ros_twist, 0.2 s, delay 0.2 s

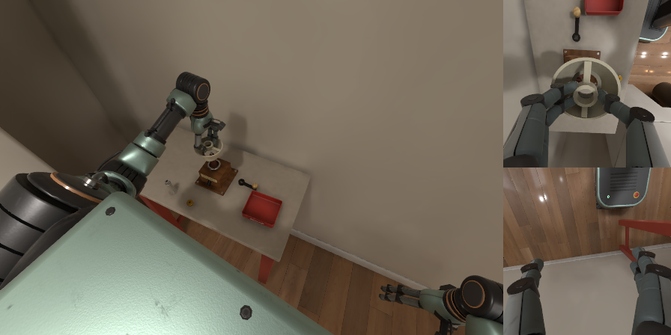R 366 -312 169, 0 0 -100, 0 100 0, 126, tips 0 -75 146, 12 74 147, -12 74 147. L 483 453 264, 1 0 -100, -99 -11 -1, 27, tips 0 22 145, 12 -22 146, -12 -22 146. Base. Head 32 54. Camera 117 39 848, 50 31 -81, 52 -85 0

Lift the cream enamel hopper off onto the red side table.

right_twist: {linear: {x: -0.002, y: 0.001, z: 0.001}, angular: {x: 0.00, y: 0.00, z: 0.00}}
right_gripper: {position: 0.126}
right_thumb: {thumb_x: 0.000, thumb_y: 0.000, thumb_z: 0.000}
right_index: {index_x: 0.000, index_y: 0.000, index_z: 0.000}
right_middle: {middle_x: 0.000, middle_y: 0.000, middle_z: 0.000}
left_twist: {linear: {x: -0.117, y: -0.086, z: -0.178}, angular: {x: 0.00, y: 0.00, z: 0.00}}
left_gripper: {position: 0.012}
left_thumb: {thumb_x: 0.000, thumb_y: 0.000, thumb_z: 0.000}
left_index: {index_x: 0.000, index_y: 0.000, index_z: 0.000}
left_middle: {middle_x: 0.000, middle_y: 0.000, middle_z: 0.000}
cmd_vel: {linear: {x: 0.000, y: 0.000}, angular: {z: 0.00}}
head: {pan: 0.00, tilt: 0.00}
